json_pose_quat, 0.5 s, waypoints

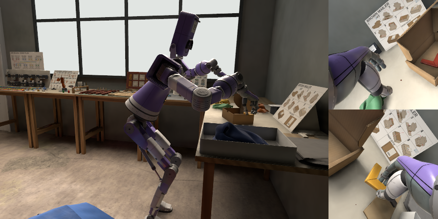R 575 -132 905, 7 -13 -99, 90 43 1, 19, tips 16 29 125, 23 63 125, 6 62 126, -10 43 56. L 453 290 1001, 9 0 -100, -100 0 -9, 52, tips 15 -13 124, 23 -80 126, 6 -80 125, -10 -41 66. Base. Camera 353 -1458 1165, -21 96 -20, 97 22 2
{"right": {"position": [0.575, -0.132, 0.905], "rotation": [0.065, 0.531, 0.844, -0.037], "gripper": 0.019, "thumb": [0.016, 0.029, 0.125], "index": [0.023, 0.063, 0.125], "middle": [0.006, 0.062, 0.126], "ring": [-0.010, 0.043, 0.056]}, "left": {"position": [0.453, 0.290, 1.001], "rotation": [0.031, -0.706, 0.707, -0.030], "gripper": 0.052, "thumb": [0.015, -0.013, 0.124], "index": [0.023, -0.080, 0.126], "middle": [0.006, -0.080, 0.125], "ring": [-0.010, -0.041, 0.066]}, "base": [0.000, 0.000, 0.000]}

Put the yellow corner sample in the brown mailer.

{"right": {"position": [0.505, -0.018, 0.906], "rotation": [0.060, 0.509, 0.858, -0.037], "gripper": 0.004, "thumb": [0.017, 0.048, 0.119], "index": [0.022, 0.053, 0.122], "middle": [0.005, 0.053, 0.122]}}
